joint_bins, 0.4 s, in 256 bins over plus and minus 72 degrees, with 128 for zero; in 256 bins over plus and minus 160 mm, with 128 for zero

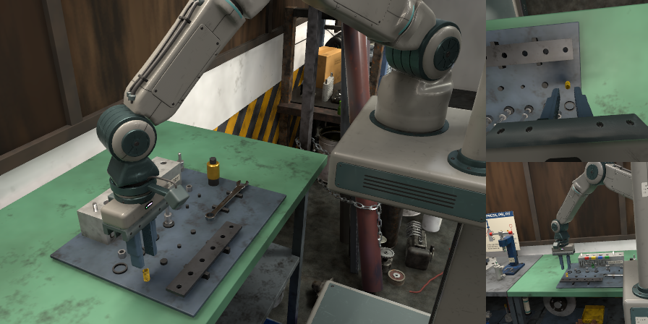R joints -55 57 4 78 -4 45 60, 391 533 70, -1 -1 -100, 0 100 -1, 24. Torso joints 592. Base. Camera -16 968 556, 40 -79 -47, -89 -45 0

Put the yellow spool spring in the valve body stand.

128 129 128 127 128 127 128 57 128 128 128 128
